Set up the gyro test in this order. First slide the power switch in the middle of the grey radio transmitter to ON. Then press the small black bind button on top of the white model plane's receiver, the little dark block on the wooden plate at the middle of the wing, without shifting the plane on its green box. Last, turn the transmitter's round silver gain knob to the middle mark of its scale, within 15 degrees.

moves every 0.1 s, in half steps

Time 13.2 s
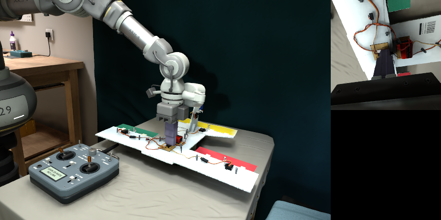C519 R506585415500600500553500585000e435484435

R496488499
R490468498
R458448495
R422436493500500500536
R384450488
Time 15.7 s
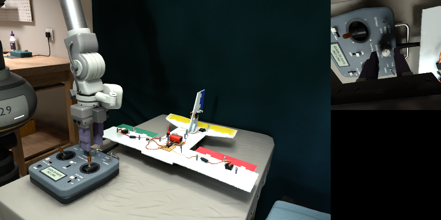C519 R449587408500600500553500585036e419451424

R500530500
hold
hold
hold
R500500502500500500484
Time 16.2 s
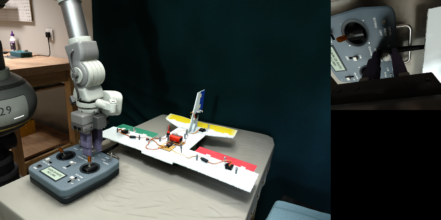C519 R449591408500600500553500585028e421454423

hold
hold
hold
R500500500500504500500
R500500500500526500500
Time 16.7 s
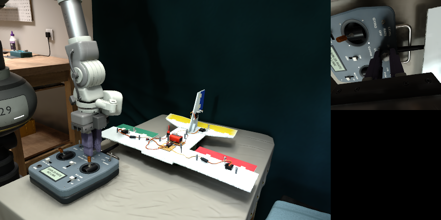C519 R449591408500600500553500585020e421454423

R500500500500554500500
R500500500500586500500
R500500500500606500500
R500500500500620500500
R500500500500622500500
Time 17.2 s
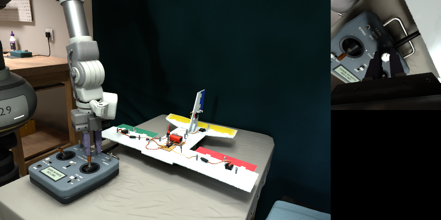C519 R449591408500600500588500548020e422454427

R500500500500616500500
R500500500498600500500
R500500500498570500500
R500500500498540502500
hold
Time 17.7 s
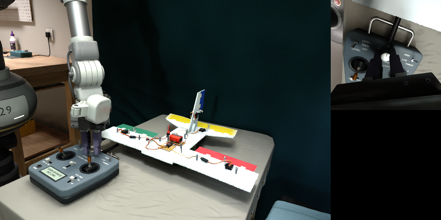C519 R449591408500600500599500489020e424455432

hold
R500500500500502500500
hold
hold
R500500500500500500517
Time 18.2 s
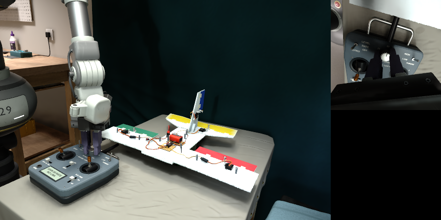C519 R449591408500600500599500486020e424455433

hold
hold
hold
hold
hold
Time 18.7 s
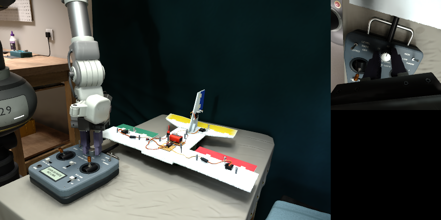C519 R449591408500600500599500486036e424455433

hold
hold
R500496500
R500478500
R498454502500500500522e486468522
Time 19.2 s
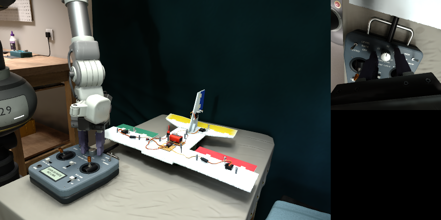C519 R449591408500600500599500486037e424455433

R493424503e472444534
R489402506e458428541
R480394509e450420542
R471400513e446424539
R471420513
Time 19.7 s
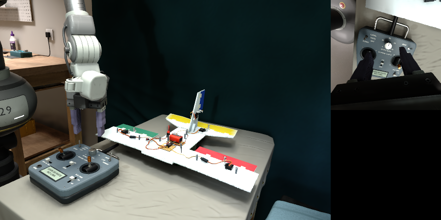C519 R446574409500600500599500486059e417442440

R476444512
R483468507
hold
hold
hold
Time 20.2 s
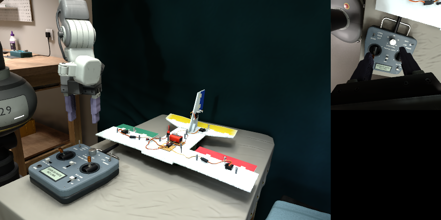C519 R443567411500600500599500486059e412436443

hold
hold
hold
hold
hold
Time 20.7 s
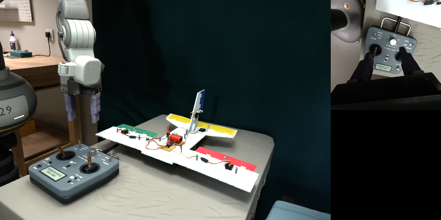C519 R443567411500600500599500486059e412436443

hold
hold
hold
hold
hold
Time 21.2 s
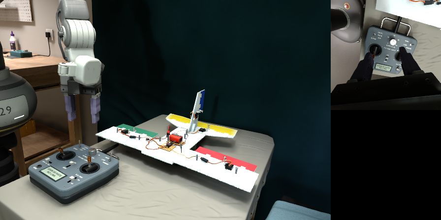C519 R443567411500600500599500486059e412436443

hold
hold
hold
hold
hold
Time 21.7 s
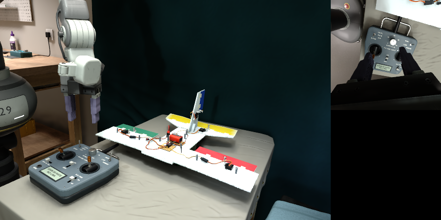C519 R443567411500600500599500486059e412436443

done
